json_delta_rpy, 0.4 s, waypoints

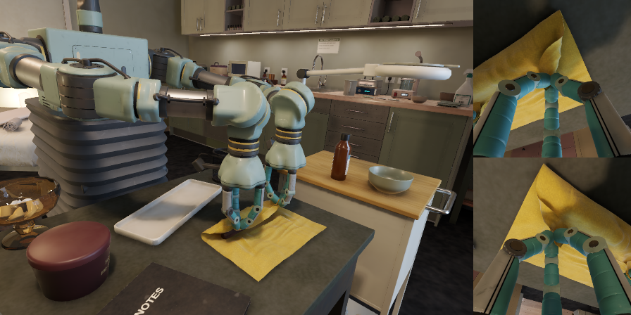R 608 35 804, 0 0 -100, 0 100 0, 0, tips 0 -5 148, 9 5 147, -6 3 148. L 607 190 804, -1 0 -100, 0 100 0, 0, tips 0 4 147, 7 -6 146, -8 -6 147. Base. Camera 940 -354 1114, -63 71 -31, 73 68 5

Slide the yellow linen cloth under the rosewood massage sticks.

{"right": {"position": {"x": 2.4, "y": -0.6, "z": -0.1}, "rotation": {"roll": 0.0, "pitch": 0.2, "yaw": 1.0}, "grip": 0.01, "thumb": {"thumb_x": 0.0, "thumb_y": 4.0, "thumb_z": -6.0}, "index": {"index_x": -10.0, "index_y": -5.0, "index_z": -8.0}, "middle": {"middle_x": 9.0, "middle_y": -4.0, "middle_z": -9.0}}, "left": {"position": {"x": 2.8, "y": -0.4, "z": 0.4}, "rotation": {"roll": 0.3, "pitch": -0.3, "yaw": -0.5}, "thumb": {"thumb_x": 0.0, "thumb_y": -3.0, "thumb_z": -5.0}, "index": {"index_x": -6.0, "index_y": 6.0, "index_z": -7.0}, "middle": {"middle_x": 9.0, "middle_y": 6.0, "middle_z": -8.0}}}
